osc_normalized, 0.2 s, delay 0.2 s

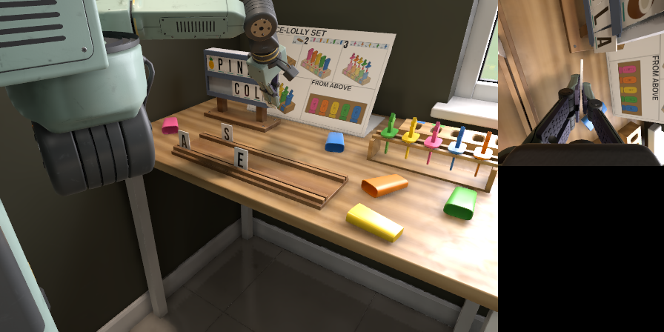R 750 252 138, 46 29 -84, 88 1 48, 2. Camera 123 -398 426, 56 68 -48, 76 -65 -2

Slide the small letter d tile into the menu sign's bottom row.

[0.143, 0.005, -0.018, -0.062, 0.271, 0.127, 1.00]
